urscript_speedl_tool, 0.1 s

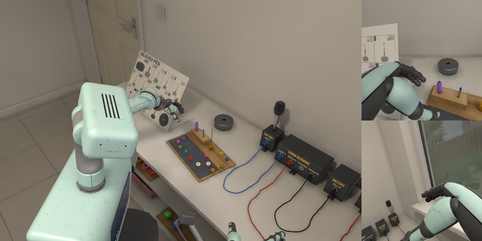R 150 543 331, 45 44 78, 89 -21 -39, 81, tips 13 -10 103, 18 89 104, 3 90 105. L -6 812 1077, 56 82 -15, -25 -1 -97, 53, tips 13 -6 105, 20 -71 106, 5 -73 105. Base. Camera 981, 0 62 79, 100 0 0

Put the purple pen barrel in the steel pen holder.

speedl(in_tool([0.000, 0.000, 0.000, 0.00, 0.00, 0.00]), a=5) # right
rq_move(0) # right
set_thumb([0.000, 0.000, 0.000]) # right
set_index([0.000, 0.000, 0.000]) # right
set_middle([0.000, 0.000, 0.000]) # right
speedl(in_tool([0.035, -0.017, 0.077, 0.37, 0.00, -0.54]), a=5) # left
rq_move(129) # left
set_thumb([0.000, 0.000, 0.000]) # left
set_index([0.000, 0.000, 0.000]) # left
set_middle([0.000, 0.000, 0.000]) # left
set_base([0.000, 0.000, 0.00])
